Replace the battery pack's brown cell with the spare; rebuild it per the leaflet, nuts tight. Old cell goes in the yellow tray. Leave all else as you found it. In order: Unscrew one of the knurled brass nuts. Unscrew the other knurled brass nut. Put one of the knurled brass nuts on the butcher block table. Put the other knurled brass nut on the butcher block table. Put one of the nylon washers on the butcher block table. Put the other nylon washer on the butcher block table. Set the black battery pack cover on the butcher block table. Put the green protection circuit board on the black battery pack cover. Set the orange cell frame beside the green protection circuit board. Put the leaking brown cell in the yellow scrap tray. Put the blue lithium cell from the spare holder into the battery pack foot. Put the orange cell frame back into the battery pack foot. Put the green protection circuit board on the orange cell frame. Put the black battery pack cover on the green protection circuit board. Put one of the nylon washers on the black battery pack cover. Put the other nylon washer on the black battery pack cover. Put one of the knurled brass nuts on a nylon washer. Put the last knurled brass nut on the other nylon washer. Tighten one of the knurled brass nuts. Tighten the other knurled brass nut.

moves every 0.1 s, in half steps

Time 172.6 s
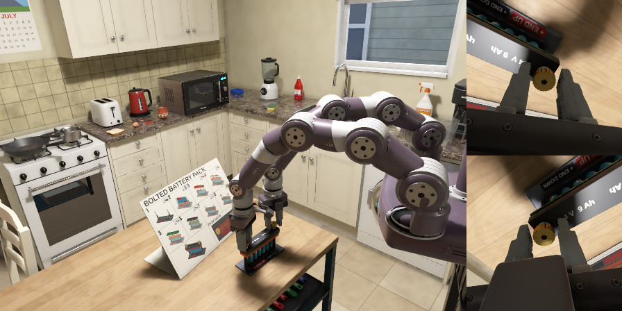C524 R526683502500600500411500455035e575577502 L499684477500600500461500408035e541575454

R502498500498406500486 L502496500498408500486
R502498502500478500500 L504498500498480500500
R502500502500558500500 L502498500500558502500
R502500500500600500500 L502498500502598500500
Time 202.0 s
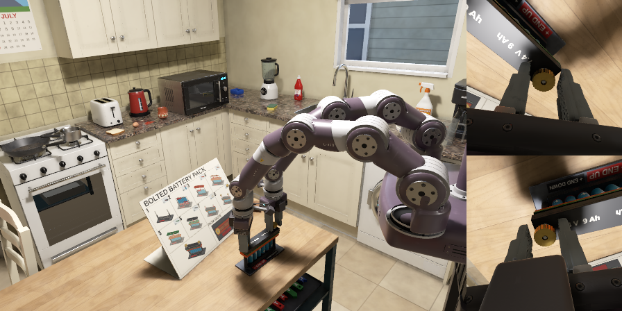C524 R526685502501600500427501432035e575578502 L499685477500600500488500401030e541576453

R502498500500478500500 L502498500500478500500
R502498500500558500500 L502498500500558500500
R502498500500600500500 L502498500500600500500
R502498500502608500500 L502498500500608500500
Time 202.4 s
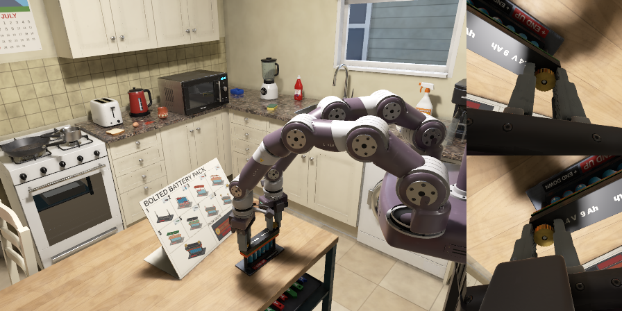C524 R526685502500600500406500465025e575578502 L499685477500600500451500413024e541577453

R502498500502608500490 L502498500500608500490
R502498500502606500500 L502498500500606500500
R502498500502608500500 L502498500500608500500
R502498500502608500500 L502498500502608500500
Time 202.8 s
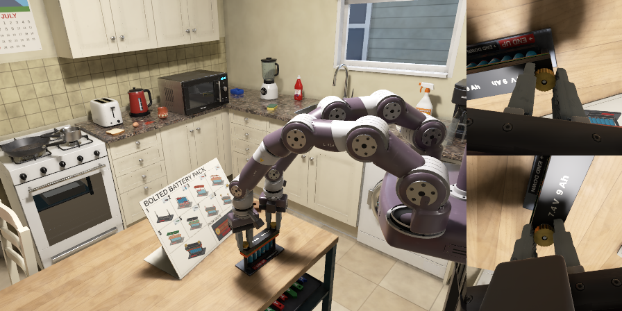C524 R526685502500600500409500541025e575578502 L499685477500600500404500473024e541577454

R502498500502606500500 L502498500502608500500
R502498500500602500500 L504498500500602500500
R502498500500578500500 L504498500500578500500
R502498502500554500500 L504498500500554500500
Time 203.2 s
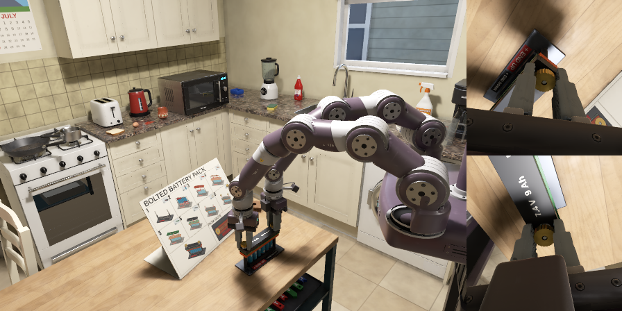C524 R526685502500600500451500587025e576578502 L499685477500600501406500534025e541577453

R502498500500480500500 L504498500500480500500
hold
hold
hold
hold
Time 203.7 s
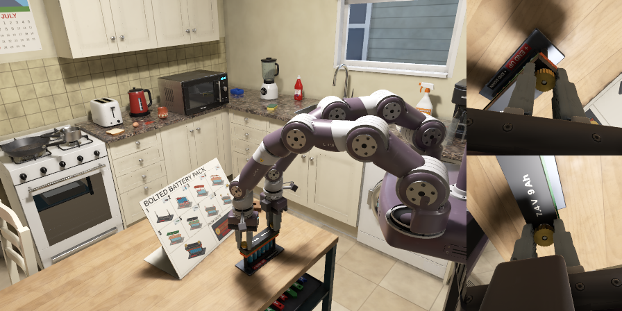C524 R526685502500600500440500580025e575578502 L499685477500600500403499523024e541576453

R504498500500538500500
R504498500500576500500
R504498500500594500500
R504498500500592500500
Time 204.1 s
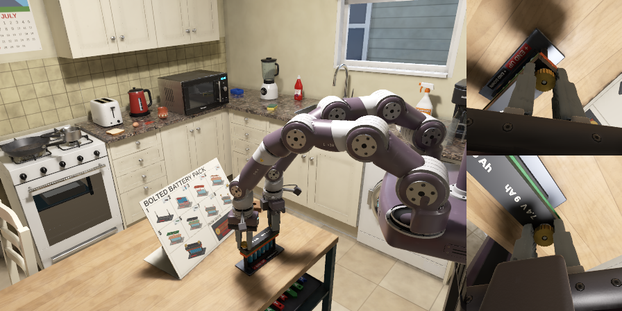C524 R526685502500600500479500598025e576578502 L499685477500600500403500523024e541576453

R504498502502570500500
R504498502502548500500
R502498502500536500500
R502498502500532500500
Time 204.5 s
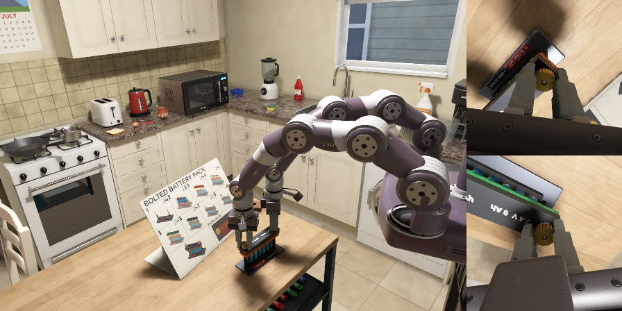C524 R527685502500600500519500598025e576578502 L499685477500600500403500522024e541577453

R502498502500532500500
R502498502500532500500
R502498502500532500500
R502498502500534500500
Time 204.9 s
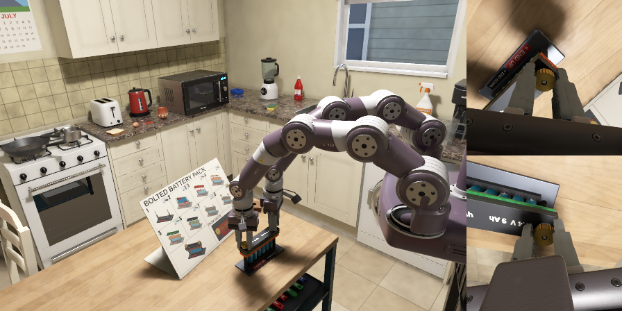C524 R527685502500600499540500591025e576578502 L499685477500600500403500522024e541577453

R502498502502534500500
R502498502502532500500
R502498502500532500500
R502498502500534502500
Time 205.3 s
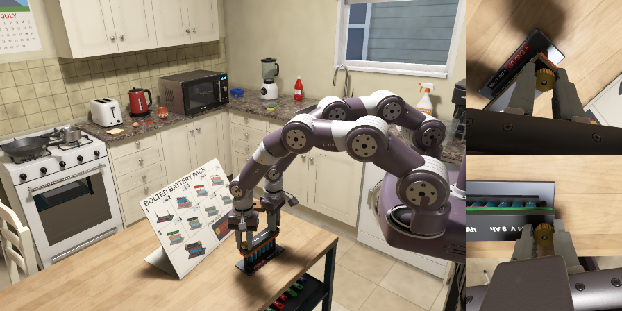C524 R526685502501600500560500580025e575578502 L499685477500600500403500522024e541577453

R502498502502534502500
R504498502502534500500
R504498502500534500500
R504498502500534500500
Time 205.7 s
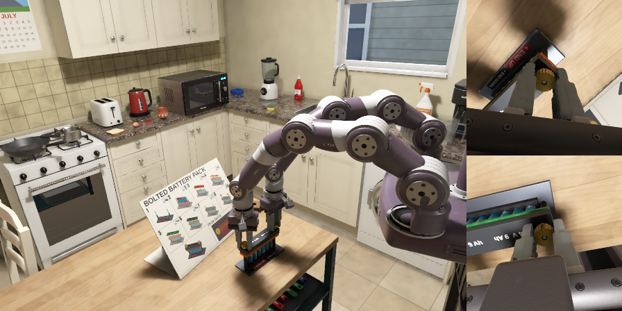C524 R526685502500600500577500564025e576578502 L499685477500600500403500522024e541577453

R504498502500534500500
R504498502500534500500
R504498502500532500500
R504498502500534500500
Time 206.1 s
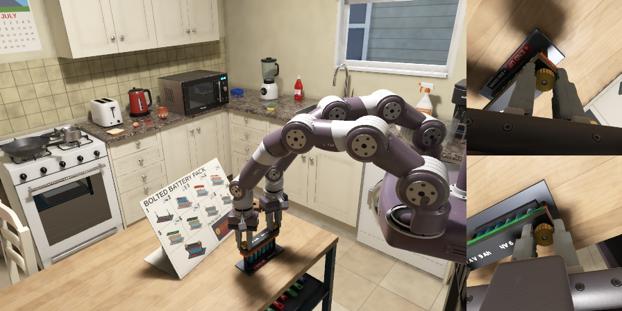C524 R526685502500600499589501545025e576578502 L499685477500600500403500522024e541576453

R504498500500490500500
hold
hold
hold
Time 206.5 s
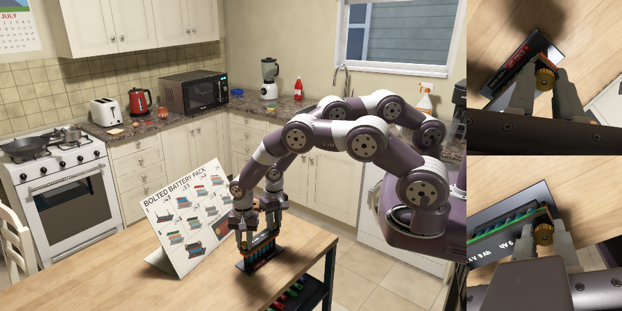C524 R526685502500600499588501548024e576578502 L499685477500600500403500522024e541576453

hold
R502498502500460500511
R502498502500420500500
R502498500500402500500
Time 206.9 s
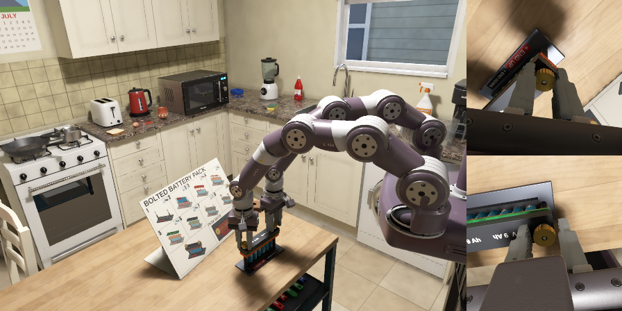C524 R526685502500600500565500576035e576578502 L499685477500600500402500522024e541576453

R502498500500402502500
R502498500498402502500
R504498502498402500500
R502498502500402500500
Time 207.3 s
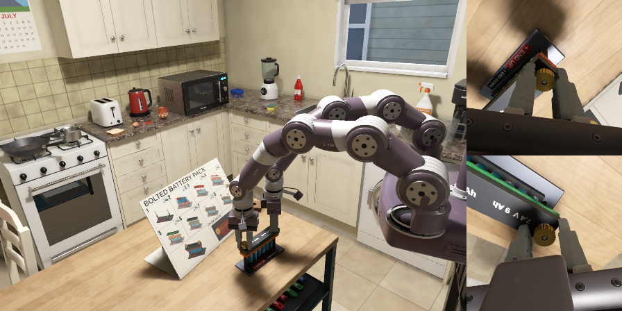C524 R526685502500600499499501600035e576578503 L499685477500600500402500522024e541577453

R502498500500402502500
R502498500500402502500
R504498500500402500500
R502498500500404500500
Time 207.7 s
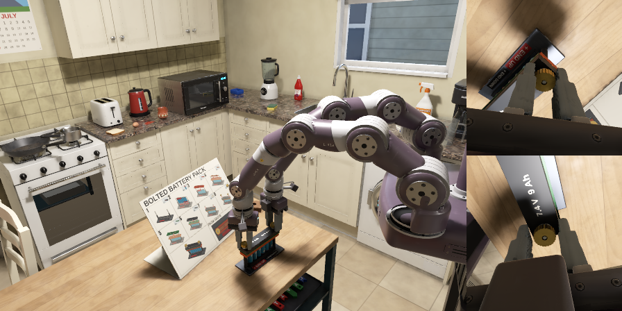C524 R526685502500600499434500575035e576578502 L499685477500600500402500522024e541577453

R502498500500410502500
R502498502500442502500
R504498502500478500500
hold
